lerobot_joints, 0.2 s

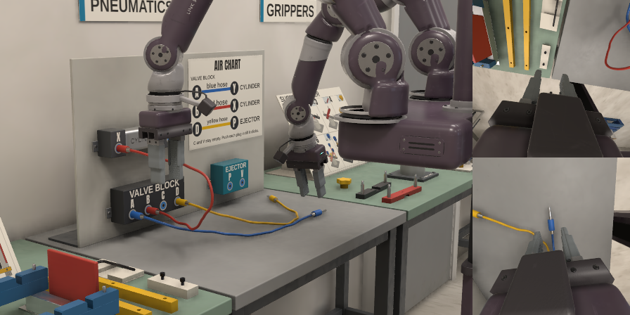R joints -4 23 71 68 -31 28 127, 375 -220 70, -9 -25 -96, -99 8 7, 39. L joints 29 27 20 104 0 30 -33, 389 366 215, -1 0 -100, -7 -100 0, 39. Torso joints 859. Base. Camera -421 1400 488, 53 -83 -18, -84 -54 0
{"right_j1.pos": -4.3, "right_j2.pos": 22.9, "right_j3.pos": 71.4, "right_j4.pos": 67.5, "right_j5.pos": -31.3, "right_j6.pos": 28.1, "right_j7.pos": 127.3, "right_grip.pos": 42, "left_j1.pos": 28.5, "left_j2.pos": 26.7, "left_j3.pos": 19.9, "left_j4.pos": 104.0, "left_j5.pos": 0.2, "left_j6.pos": 29.7, "left_j7.pos": -32.9, "left_grip.pos": 42, "t1.pos": 859.1, "forward.pos": 0.0, "left.pos": 0.0, "turn_left.pos": 0.0}

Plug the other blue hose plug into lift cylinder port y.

{"right_j1.pos": -3.1, "right_j2.pos": 22.2, "right_j3.pos": 75.9, "right_j4.pos": 65.2, "right_j5.pos": -36.2, "right_j6.pos": 25.1, "right_j7.pos": 135.2, "right_grip.pos": 42, "left_j1.pos": 28.5, "left_j2.pos": 26.7, "left_j3.pos": 19.9, "left_j4.pos": 104.0, "left_j5.pos": 0.1, "left_j6.pos": 29.7, "left_j7.pos": -32.8, "left_grip.pos": 42, "t1.pos": 859.0, "forward.pos": -0.1, "left.pos": -0.1, "turn_left.pos": 0.0}
